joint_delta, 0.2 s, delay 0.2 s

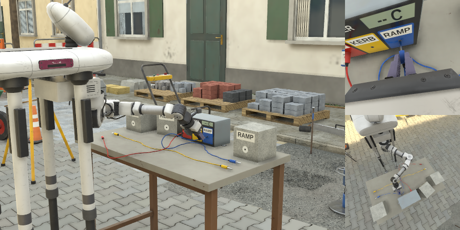R joints -45 85 92 109 137 72 -71, 863 -81 858, 70 -1 -71, -1 -100 0, 13. Torso joints 575. Base. Camera -765 -1611 1440, 67 72 -20, 73 -68 -1

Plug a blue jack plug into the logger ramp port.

R506500499485499494507488
